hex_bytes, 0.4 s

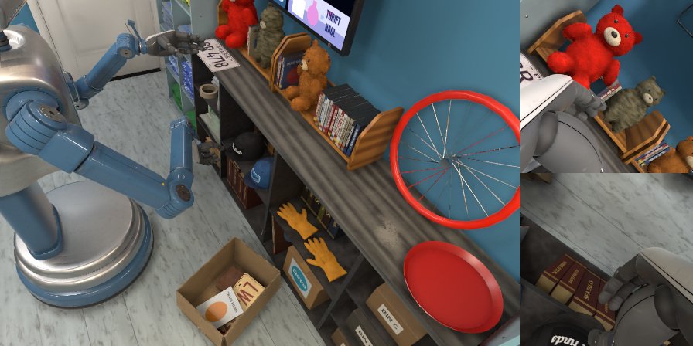R -116 1232 1247, 78 43 44, -37 90 -22, 45, tips 21 34 176, 30 99 178, 6 100 178, -18 100 172, -39 102 155. L -239 742 1388, 90 4 -44, -44 0 -90, 136, tips 21 15 175, 30 -148 177, 6 -149 178, -18 -150 173, -40 -147 146. Camera 1676, 6 74 67, 100 -8 0

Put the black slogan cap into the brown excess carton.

7F9886A118E181F807ACD8008008008008008008008008008008008008008008008008008027FF800800000800800800800800800800800800800800800800800800
